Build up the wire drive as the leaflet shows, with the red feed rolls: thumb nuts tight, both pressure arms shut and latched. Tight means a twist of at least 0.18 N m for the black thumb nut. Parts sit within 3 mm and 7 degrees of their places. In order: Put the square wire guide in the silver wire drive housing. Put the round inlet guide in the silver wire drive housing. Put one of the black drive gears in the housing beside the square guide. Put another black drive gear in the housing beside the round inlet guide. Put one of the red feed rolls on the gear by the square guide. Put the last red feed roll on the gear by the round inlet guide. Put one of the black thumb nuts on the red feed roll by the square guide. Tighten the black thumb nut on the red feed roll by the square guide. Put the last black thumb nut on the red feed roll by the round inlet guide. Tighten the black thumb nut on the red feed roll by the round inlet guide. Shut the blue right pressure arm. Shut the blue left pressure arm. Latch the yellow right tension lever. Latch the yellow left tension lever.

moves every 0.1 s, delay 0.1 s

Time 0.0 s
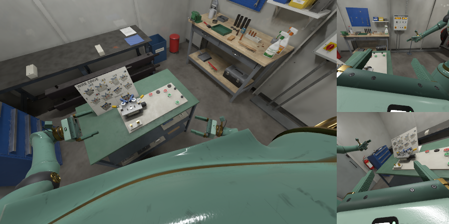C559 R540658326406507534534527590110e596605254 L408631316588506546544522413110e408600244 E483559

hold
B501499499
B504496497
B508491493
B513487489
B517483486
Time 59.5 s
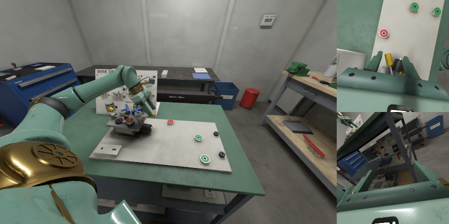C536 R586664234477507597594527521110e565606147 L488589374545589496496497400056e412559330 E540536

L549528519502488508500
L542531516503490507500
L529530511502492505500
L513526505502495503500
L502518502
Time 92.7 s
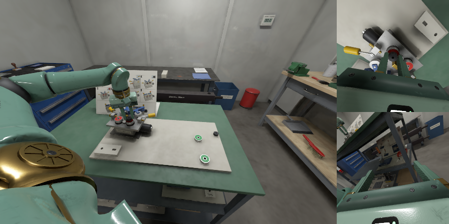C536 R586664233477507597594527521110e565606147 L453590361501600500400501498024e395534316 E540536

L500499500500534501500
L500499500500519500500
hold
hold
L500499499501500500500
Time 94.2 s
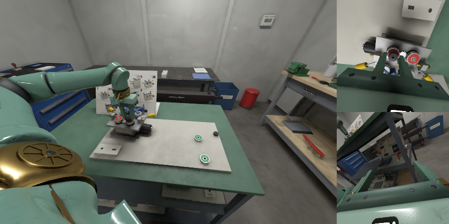C536 R586664233477507597594527521110e565606147 L453589361501600500401501514032e395534316 E540536

L500497500500473500500
L500498500500459500500
L500499500500449499500
L500500500500446499500
L500500500500445499500
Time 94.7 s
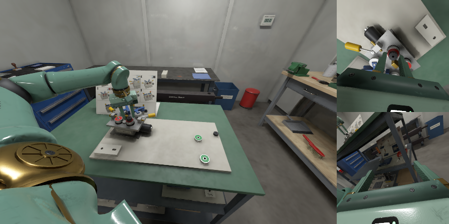C536 R586664233477507597594527521110e565606147 L453589361501600500422501437032e395535316 E540536

L500500500500444500500
L500500500500443500500
L500499500500444499500
L500499499500444499500
L499500499500444500500e499505500
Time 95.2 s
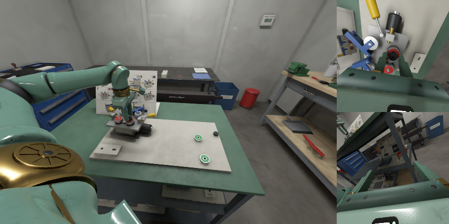C536 R586664233477507597594527521110e565606147 L453589361501600500504500400032e395535316 E540536

L500500500500444500500
L500499500500444499500
L499500499500446499500
L499502499500454500500
L500504500500465500500
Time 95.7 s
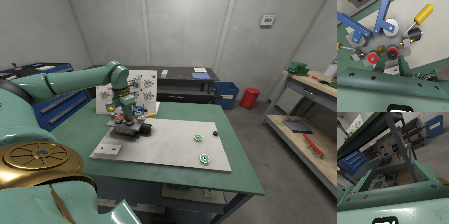C536 R586664233477507597594527521110e565606147 L453589361501600500584499446032e395536316 E540536

L501503500500481500500
L500501500
L500500500500499500500
hold
hold
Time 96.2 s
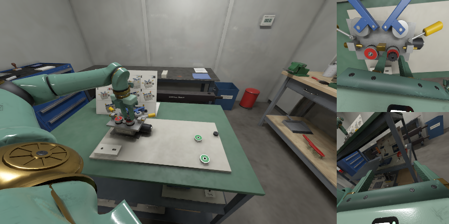C536 R586664233477507597594527521110e565606147 L453590361501600500592499462032e395537317 E540536

L500499499500500500467
hold
hold
hold
L500499500500503500500
L500499500500513500500
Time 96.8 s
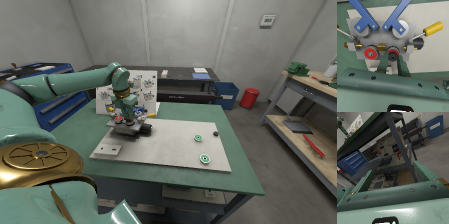C536 R586664233477507597594527521110e565606147 L453590361501600500592500462025e395537316 E540536

L500499500500526500500
L500499499500540500500
L500499499500550500500
L500499500500554500500
L500499500500556500500
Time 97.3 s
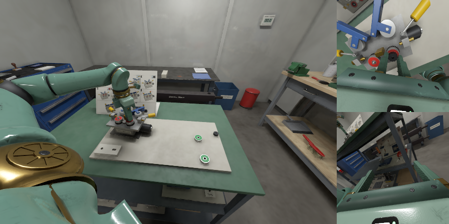C536 R586664233477507597594527521110e565606147 L453590361501600500541499409025e395536316 E540536

L500499500500556500500e500500500
L500499500501556501500
L500499500501556501500
L500499500500554500500
L500499500500547500500
